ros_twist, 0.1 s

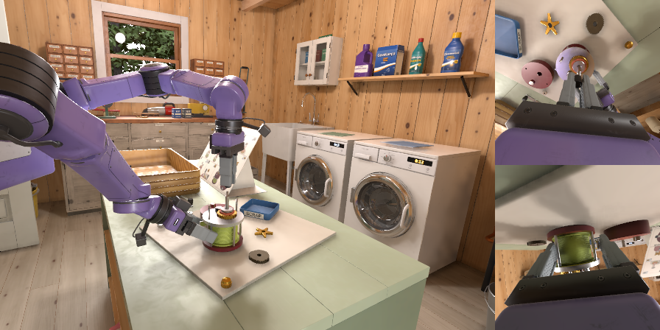R 492 203 51, 66 49 -56, -60 80 0, 80. L 552 214 189, 0 0 -100, -26 -97 0, 14. Base. Camera 651 -467 394, -7 97 -23, 100 8 4

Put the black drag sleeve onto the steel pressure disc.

right_twist: {linear: {x: 0.000, y: 0.000, z: 0.000}, angular: {x: 0.00, y: 0.00, z: 0.00}}
right_gripper: {position: 0.070}
left_twist: {linear: {x: 0.000, y: 0.000, z: 0.000}, angular: {x: 0.00, y: 0.00, z: 0.00}}
left_gripper: {position: 0.000}
cmd_vel: {linear: {x: 0.000, y: 0.000}, angular: {z: 0.00}}
